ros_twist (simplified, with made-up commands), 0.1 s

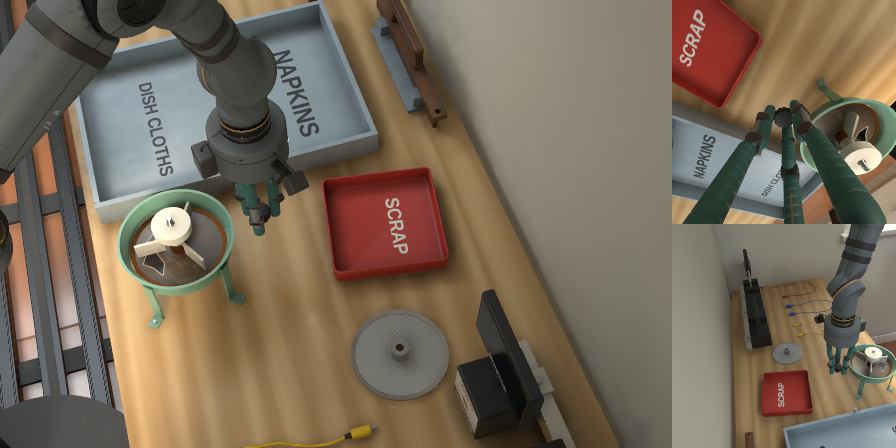R 512 76 106, -2 0 -100, -33 -94 1, 28. Camera 452 -657 1187, 12 53 -84, 96 -28 -4

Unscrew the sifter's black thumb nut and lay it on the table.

twist: {linear: {x: 0.074, y: 0.007, z: -0.148}, angular: {x: 0.02, y: -0.04, z: -0.66}}
gripper: {position: 0.020}
